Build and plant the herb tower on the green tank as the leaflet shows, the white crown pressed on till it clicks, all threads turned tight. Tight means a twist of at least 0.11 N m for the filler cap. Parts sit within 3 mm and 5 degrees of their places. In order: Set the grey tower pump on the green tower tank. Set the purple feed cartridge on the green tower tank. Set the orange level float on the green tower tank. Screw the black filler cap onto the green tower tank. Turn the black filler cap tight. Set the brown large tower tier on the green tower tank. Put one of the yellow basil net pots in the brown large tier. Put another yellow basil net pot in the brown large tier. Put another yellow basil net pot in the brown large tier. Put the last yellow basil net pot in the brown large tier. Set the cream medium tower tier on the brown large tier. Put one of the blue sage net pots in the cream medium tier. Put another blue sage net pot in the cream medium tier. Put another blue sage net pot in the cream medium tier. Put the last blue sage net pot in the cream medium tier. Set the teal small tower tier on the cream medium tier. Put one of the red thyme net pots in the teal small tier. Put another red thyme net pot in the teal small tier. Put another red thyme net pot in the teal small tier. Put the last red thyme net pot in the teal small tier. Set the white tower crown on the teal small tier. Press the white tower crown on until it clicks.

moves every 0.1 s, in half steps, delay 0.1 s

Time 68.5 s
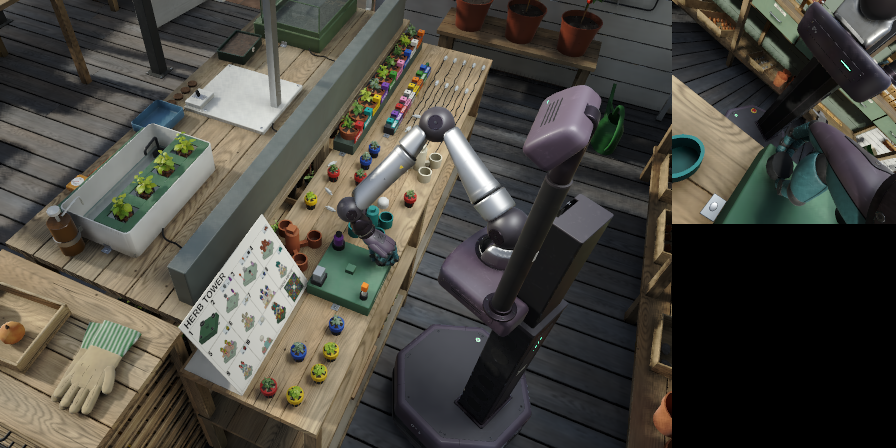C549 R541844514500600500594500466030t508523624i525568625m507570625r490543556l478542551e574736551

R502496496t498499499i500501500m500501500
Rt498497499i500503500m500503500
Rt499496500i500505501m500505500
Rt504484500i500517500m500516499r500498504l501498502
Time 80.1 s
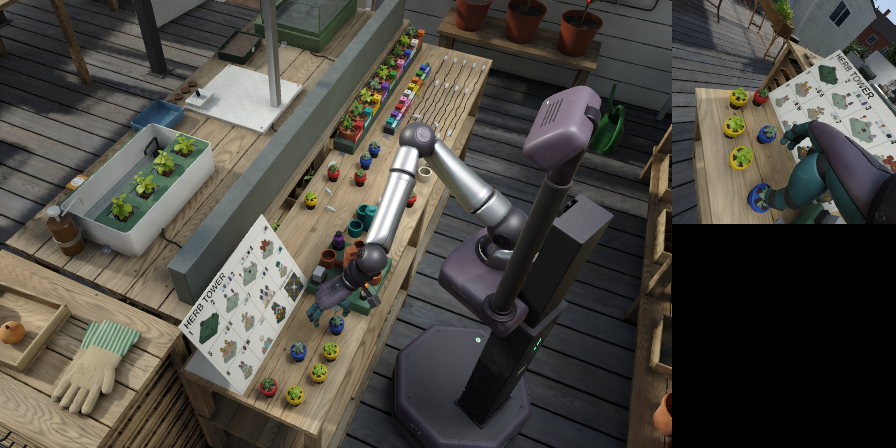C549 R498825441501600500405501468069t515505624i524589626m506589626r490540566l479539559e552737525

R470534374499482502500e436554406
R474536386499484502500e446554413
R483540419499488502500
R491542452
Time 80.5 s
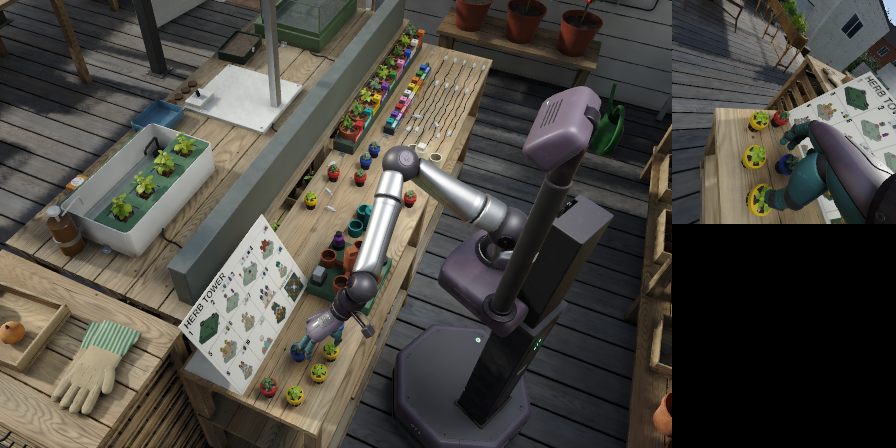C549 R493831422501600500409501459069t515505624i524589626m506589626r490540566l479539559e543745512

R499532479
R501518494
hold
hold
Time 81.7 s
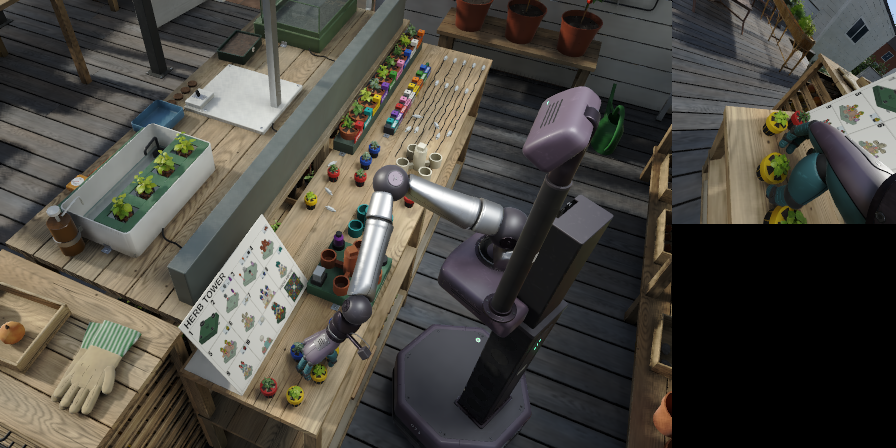C549 R492846418500600500410500457054t515512625i524582626m506580626r490540566l479539559e539753508

Rt500504500i500495500m500494500
Rt500504500i500495500m500494500
Rt500504500i500494500m500494500
Rt500504500i500494500m500494500
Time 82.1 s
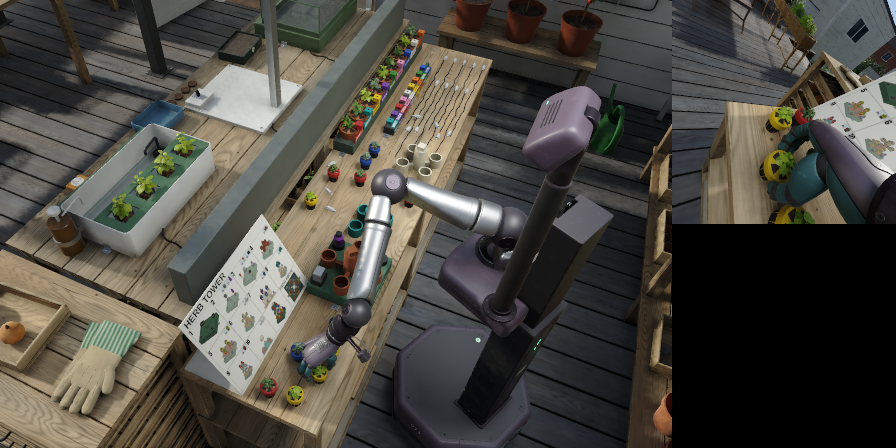C549 R492848418500600500410500457044t515516625i524576626m506573626r490540566l479539559e539756508

Rt500499500i500494500m500499500
Ri500494500m500500499
Rt500505499i500498499m500497498
Rt501512499i499498499m500494499r500500498l500500498
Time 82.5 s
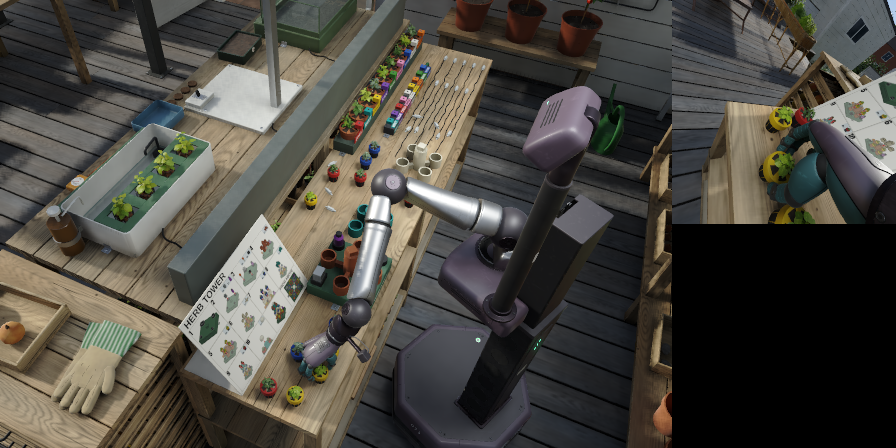C549 R492848418500600500410500457042t515514625i524571626m506572625r490540566l479539559e539756508

R503496499m500495499r500500497
R503478499t501510499i499496499l501500497
R504454502r500500497
R505422509m500494498r500500497l501501498
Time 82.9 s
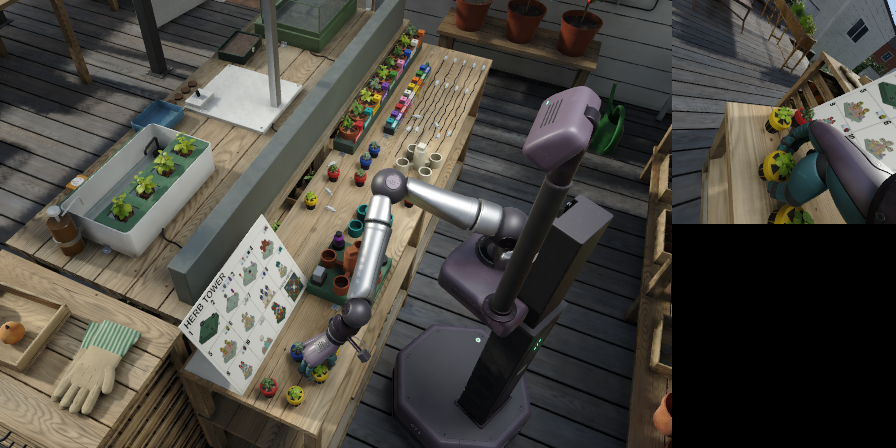C549 R492846418500600500410500457040t515516625i524572625m506571626r490540563l479539557e539754508

R508396521l500500498e529434529
R513386548r500500497l500500498e542426553
R520388575t500510499l500500498e555424572
R526406605t500511498r500501497l500501498e567430593
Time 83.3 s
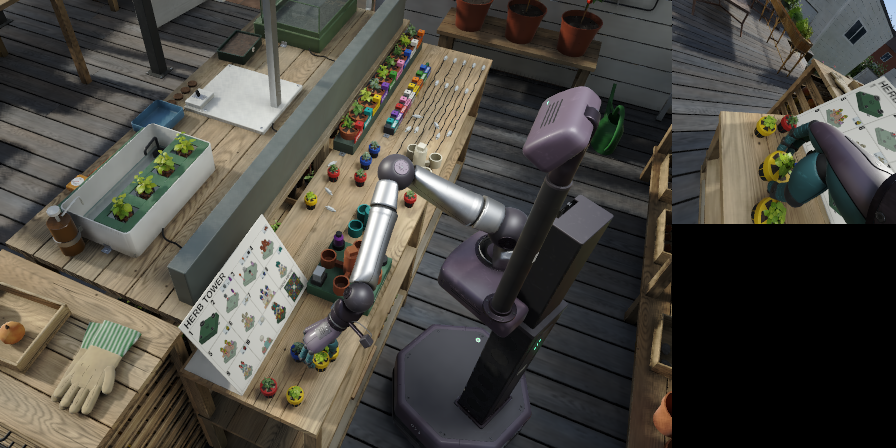C549 R493830424500600500410500457040t515516625i524572625m506571625r490540560l479540554e545743515

R532426625t500512498i500495499r500501497l500501498e579438605
R535448638t500513498m500494498l500501498e586450609
R538464646r500501498e594460610
R539476648m500493498l500501499e600470608
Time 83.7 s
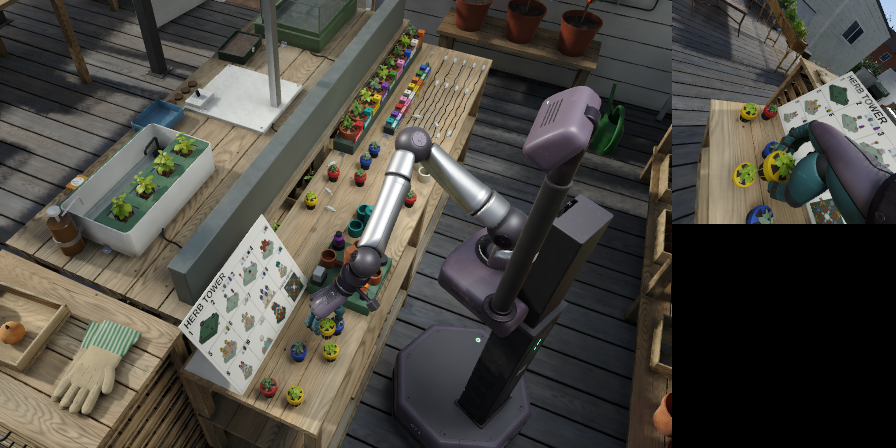C549 R498820444500600500410500457040t515516624i524572625m506571625r490541557l478541552e558734532

R541484649r499501499e605478602
R538490650e609486597
R538494650e613494590
R536496645e611502583
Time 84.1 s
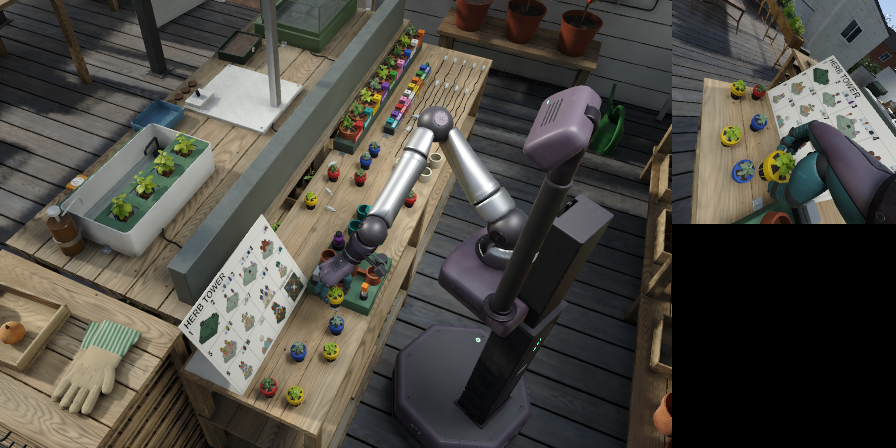C549 R504818468500600500410500457040t515516624i524571625m506571625r490542556l478542551e575731548

R533502632
R526518596
R517532559
R511530525
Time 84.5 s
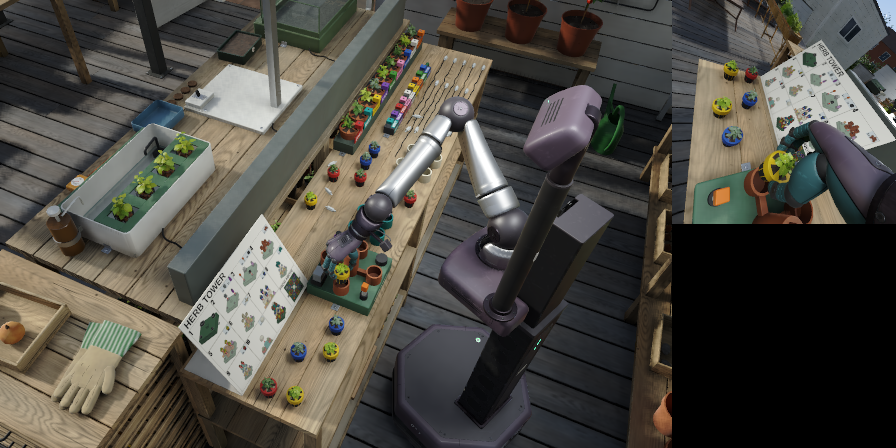C549 R508820485500600500410500457040t515516624i524571625m506571625r490542556l478542551e588732557

hold
hold
R504502502
hold
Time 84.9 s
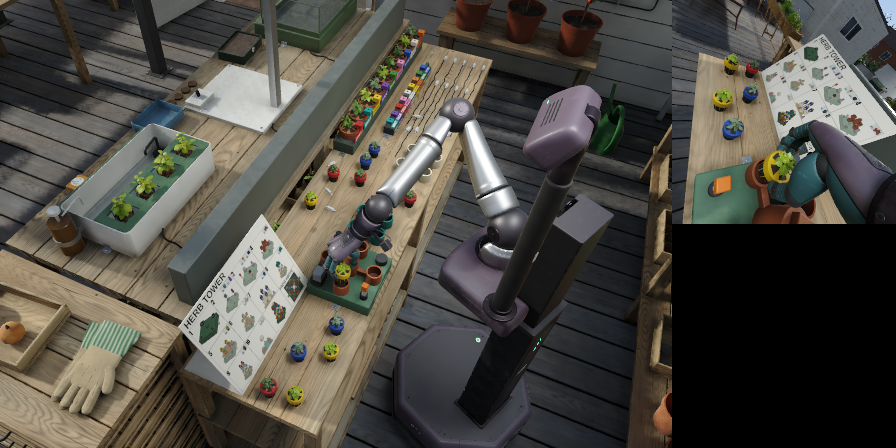C549 R508823486500600500410500457040t515516624i524571625m506571625r490542556l478542551e588733558

hold
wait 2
R498498499502500501500
R496502498504498502500
R496512498
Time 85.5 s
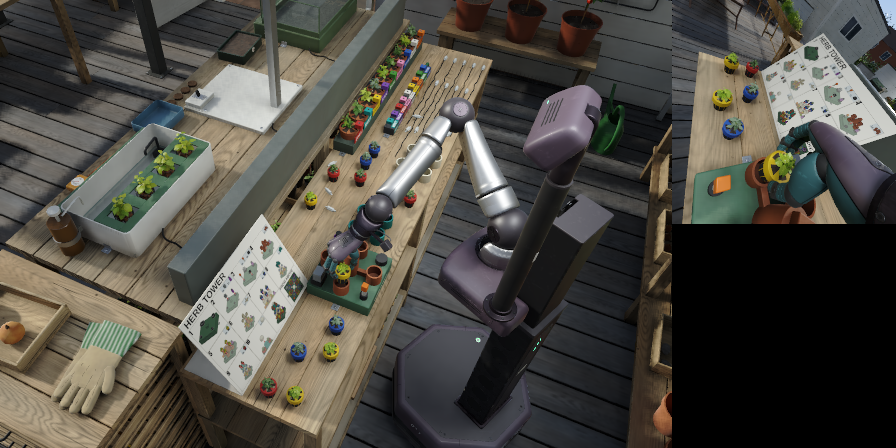C549 R508823486500600500410500457040t515516624i524571625m506571625r490542556l478542551e588733558

R499526497
R503538499
R503546499
R503546499
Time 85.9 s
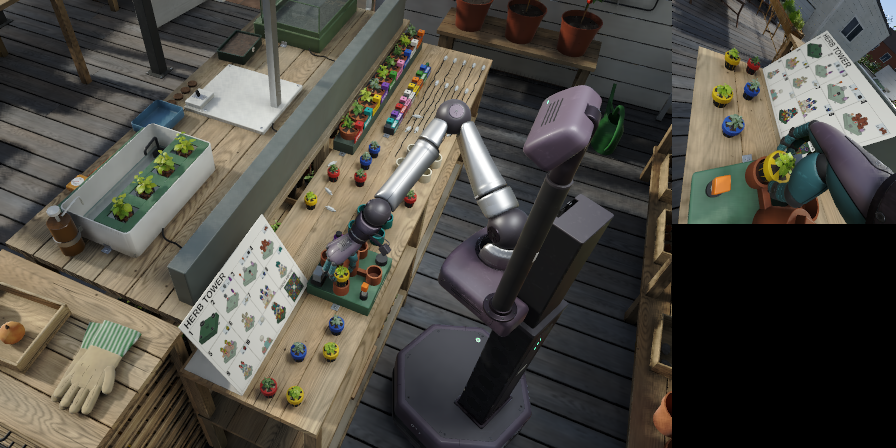C549 R507828486500600501410500457040t515516624i524571625m506571625r490542556l478542551e585736558

R503542499
R503528499
hold
hold
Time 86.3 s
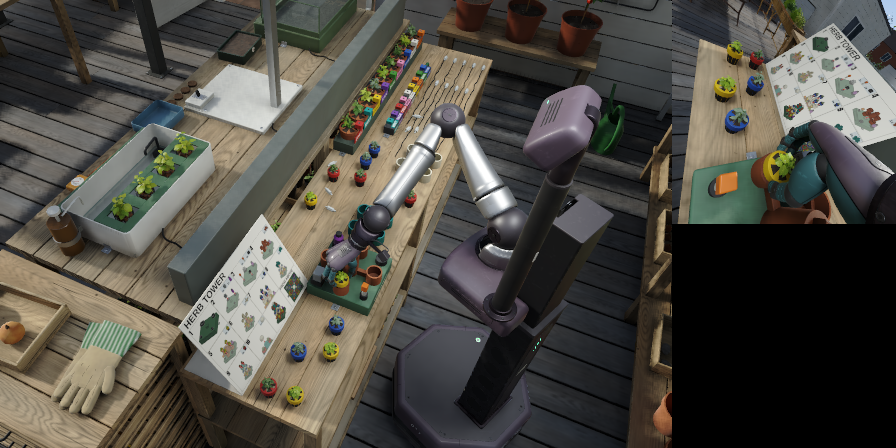C549 R507834486500600501410500456040t515516624i524571625m506571625r490542556l478542551e583739558

hold
hold
R504498502t500506499i499497500m500496499
R504496502t500499500i500499500m500499500
Rt500498500i500502500m500502500
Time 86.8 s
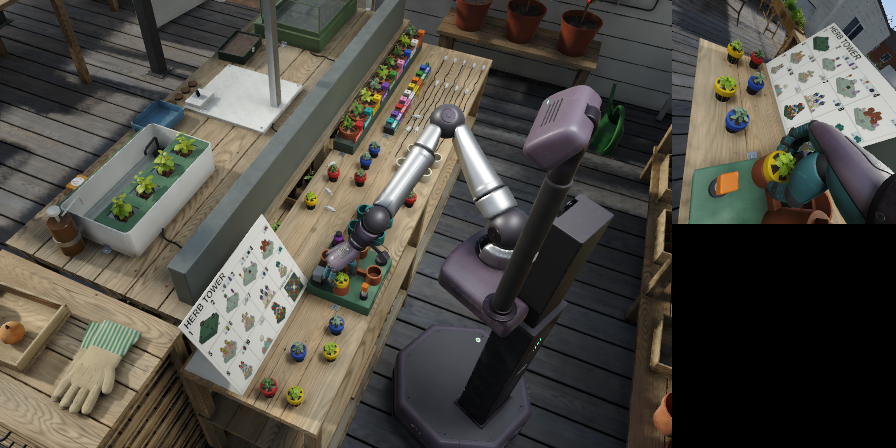C549 R507834486500600501410500456041t515515624i524572626m506571625r490542556l478542551e583739558

R502494501t500496500i500505500m500505500
R502478501t500491500i500513500m500514500r500499502l500499501
R501456498t500488500i500515500m500516500r501497503l500500503e515472492
R497428483t500493500r500499506l500499503e515458483
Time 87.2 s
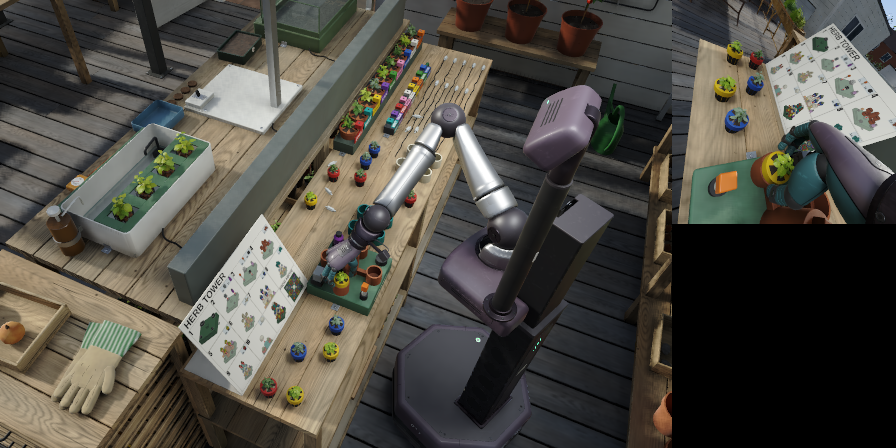C549 R507831486499600501410500456062t515507624i524583626m506583626r490541558l478541552e584737558

R489412462t500498500m500505500l501498506e504456473
R476428427r500500504e466466455
R464454393t500501500l500500503e427482439
R455482369r500500502l500500502e397500423
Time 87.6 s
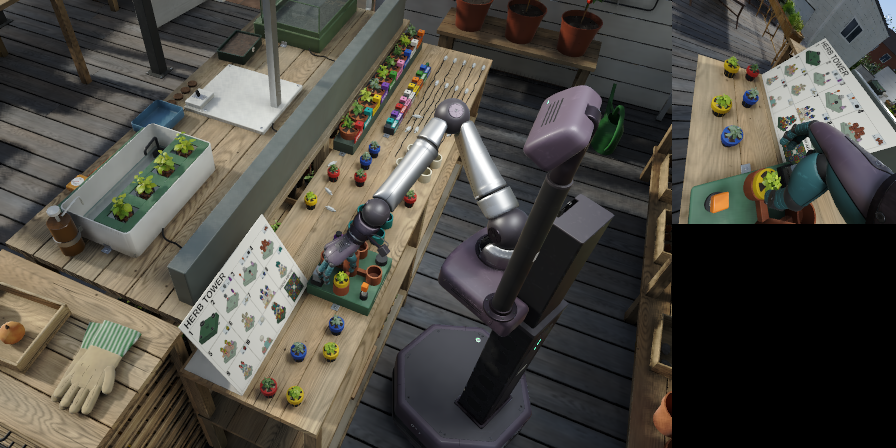C549 R504820478500600501410500457069t515505624i524588625m506589625r490540563l478539558e581731552

R449496357r500500502e387510412
R449504353r500500502e387518406
R451506354r500500502e392524399
R451508354e399530394
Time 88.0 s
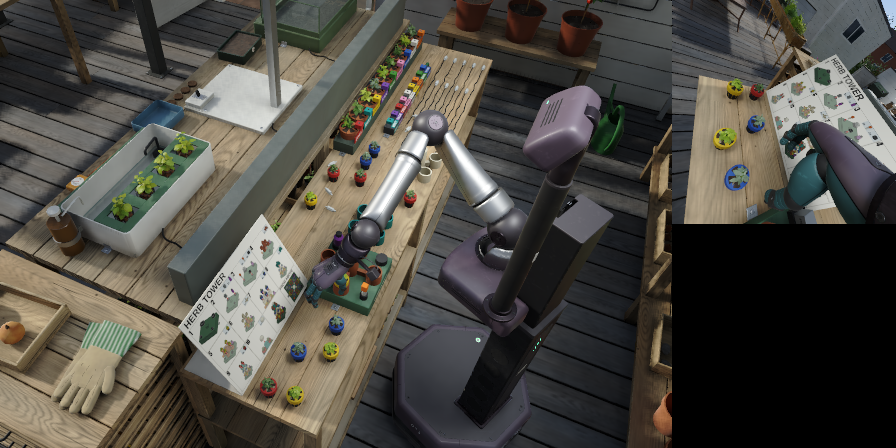C549 R496820455500600501410501456069t515505624i524588625m506589625r490540565l478539559e563733538

R451512354497502501500e406536388
R451518354e413544384
R453526355e419550381
R452534356
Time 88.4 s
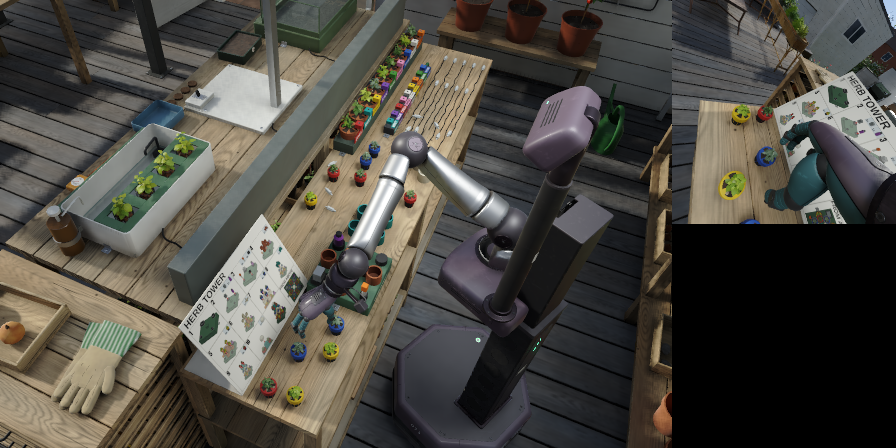C549 R487823432500600500410500457069t515505624i524588625m506588625r490540566l478539559e549740521

R452544361
R456550367
R459556379
R469550402
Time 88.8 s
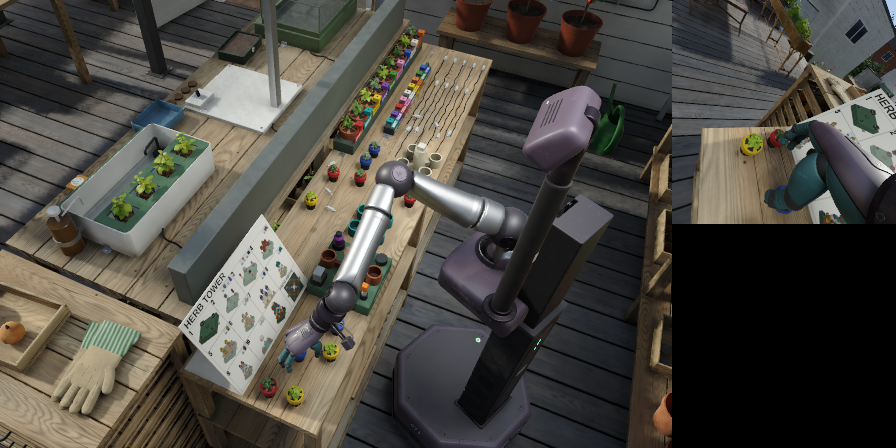C549 R480830411501600500410501457069t515505624i524588625m506589625r490540566l478539559e539749501

R476542427
R485526456
hold
R500504491
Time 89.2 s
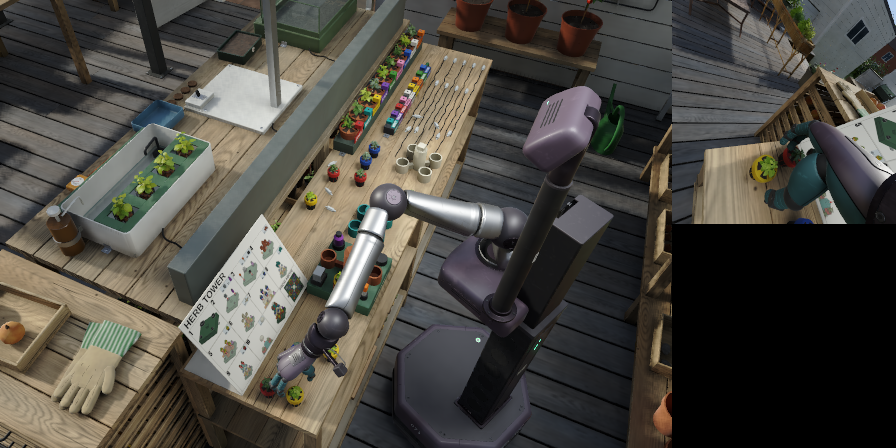C549 R476836402500600500410500457069t515505624i524588625m506589625r490540566l478539559e537755492

hold
hold
hold
R502512501t500505500i499495500m500495500
R502528501
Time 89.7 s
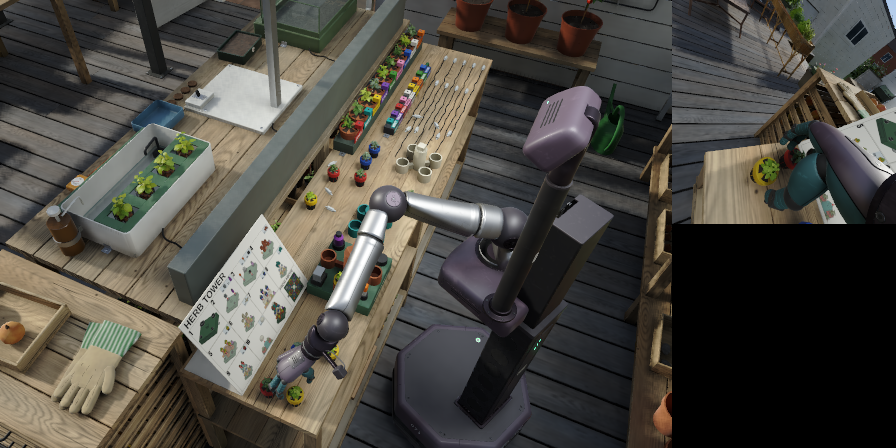C549 R476836401500600500410500457069t515505624i524588625m506588625r490540566l478539559e537755491

R502544501t500505500i500495500m500495500
R502554501t500504500i500495500m500495500
R502552501t500504500i500495500m500495500
R502548501t500504500i500495500m500495500
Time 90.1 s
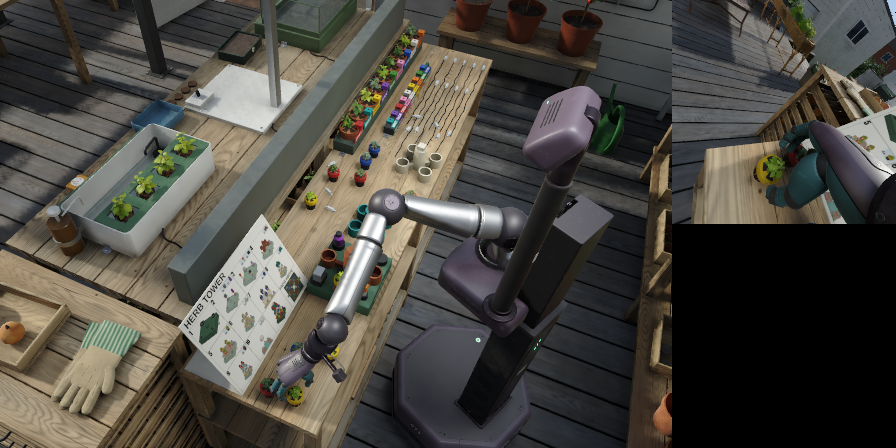C549 R476843401500600500410500457056t515511624i524581625m506582626r490540566l478539559e536759490

R502532501500500500500t500504500i500495500m500495500
Rt500504500i500495500m500495500
Rt500504500i500495500m500495500
Rt500504500i500495500m500495500
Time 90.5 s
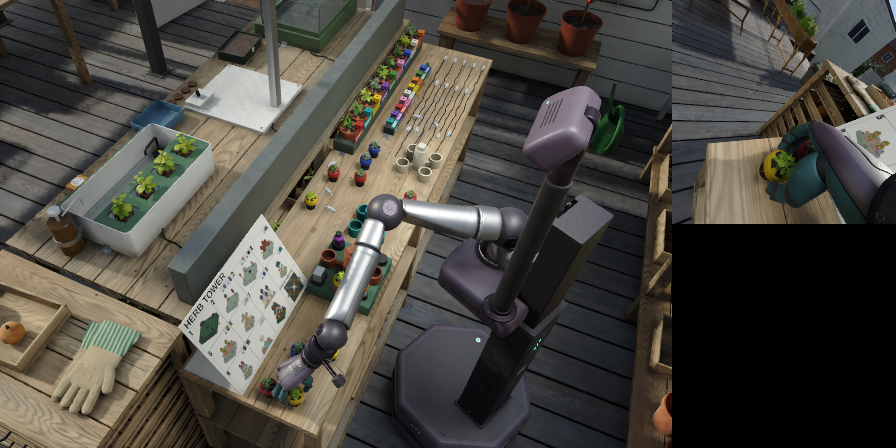C549 R476848401500600500410500457045t515516624i524575625m506575626r490540566l478539559e536761489

Rt500499500i500495500m500494500
Rt500503500i500499500m500499500
Rt501508499i500498499m500498499r500500498l501500499
Rt501514498i500497499m500497498r500500497l501500497
Ri499496499m500495498
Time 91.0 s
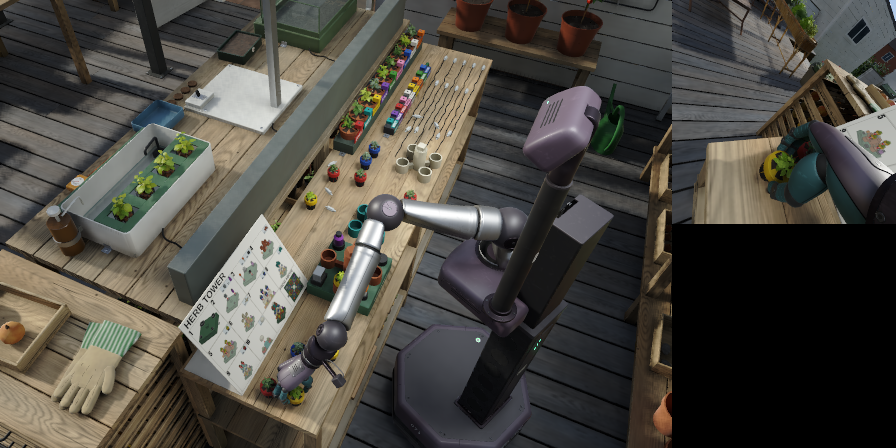C549 R476848401500600500410500457041t515517624i524573625m506573626r490540565l479539558e536761489

R502494501t501513498i499493499m500493498r500500497
R504478502r500500497l501501498e501498507
R507460508500504500500l501501498
R520440529500514500500r500500497l500500498
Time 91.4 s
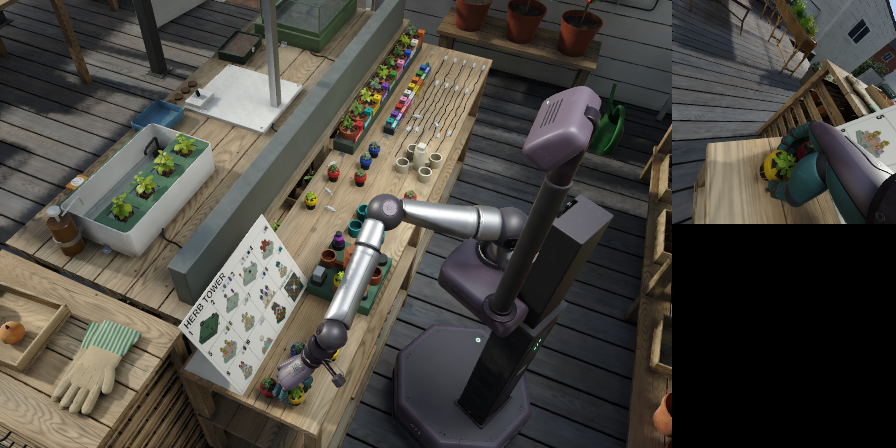C549 R476846402500600500410500457040t515517624i524573625m506573625r490540561l479540555e536761490

R535426554500526500500l500500498
R550418578500536500500r500501497l500500498
R560416594500544500500
R565416601500548500500r500501498l500501498
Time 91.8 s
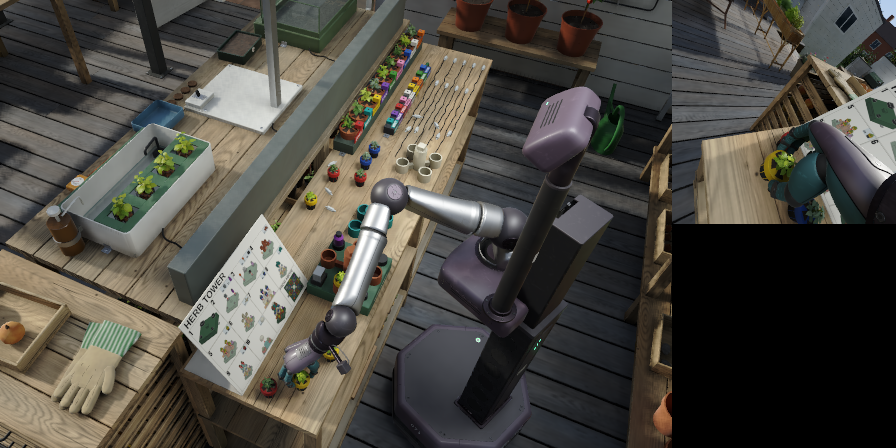C549 R482835412500600500404500473040t515517624i524573625m506573625r490540558l479540553e539749498

R568416605500550500500e546410561
R567416606500550500500e552414559
R568418609503552499500r500501499l500501499e556416555
R570424610503552499500
